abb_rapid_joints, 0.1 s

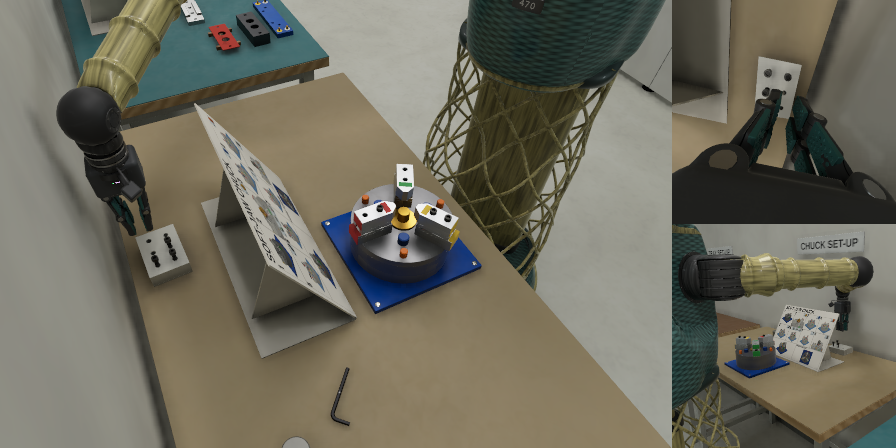R joints 88 43 77 66 95 77 -35, 922 -400 143, 0 1 -100, 85 -53 -1, 18. Torso joints 802. Base. Camera 1197 246 832, -53 -37 -76, -58 81 1
MoveAbsJ [88.4,42.7,77.4,65.7,95.2,76.9,-35.5], vmax, fine, tool0;
g_MoveTo 18.0;
Set_torso [801.7];
Set_base [0.0,0.0,0.0];

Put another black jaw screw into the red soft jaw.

MoveAbsJ [86.7,42.3,76.9,65.3,94.5,74.4,-40.5], vmax, fine, tool0;
